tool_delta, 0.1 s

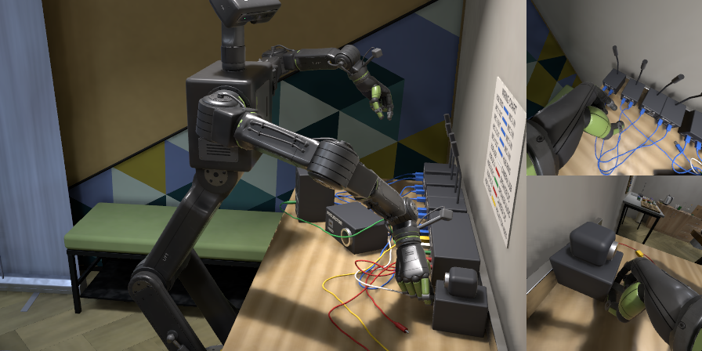R 383 766 1216, 33 92 -19, -27 -10 -96, 8, tips 19 33 107, 17 65 108, 7 46 62, -11 43 55, -22 42 51. L 391 503 1908, 18 83 -52, -75 -23 -62, 13, tips 15 -27 124, 15 -67 125, 7 -43 74, -10 -40 66, -21 -39 60. Base. Camera 794, 0 35 94, 100 0 0

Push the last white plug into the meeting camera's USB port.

R497501499501500500502t500498500i500500500m500500500r500501500l500500500 L500500500500500500499t500501500i500500500m500500500l500500500 B500500500
